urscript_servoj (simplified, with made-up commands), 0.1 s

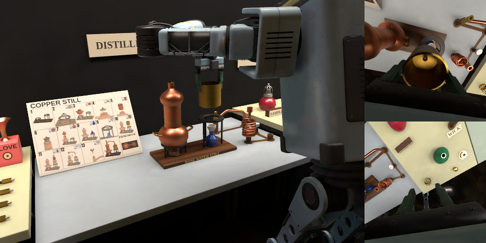R joints 106 38 -70 98 -87 110 -120, 483 -203 1128, 0 0 -100, 0 -100 0, 50. L joints 110 69 -91 123 93 -91 74, 384 318 1032, 0 -1 -100, 34 -94 1, 93. Torso joints 482. Base. Camera -722 577 1257, 94 -12 -31, -14 -99 -4
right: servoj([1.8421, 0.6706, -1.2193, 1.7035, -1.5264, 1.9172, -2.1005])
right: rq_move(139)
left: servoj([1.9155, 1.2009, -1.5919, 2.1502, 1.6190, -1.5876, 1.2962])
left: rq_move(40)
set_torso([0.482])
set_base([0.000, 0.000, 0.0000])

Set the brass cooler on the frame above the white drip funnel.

right: servoj([1.8399, 0.6711, -1.2201, 1.7039, -1.5262, 1.9162, -2.1004])
left: servoj([1.8439, 1.1202, -1.6185, 2.0657, 1.5457, -1.5182, 1.2915])
left: rq_move(63)
set_base([0.000, 0.000, 0.0001])
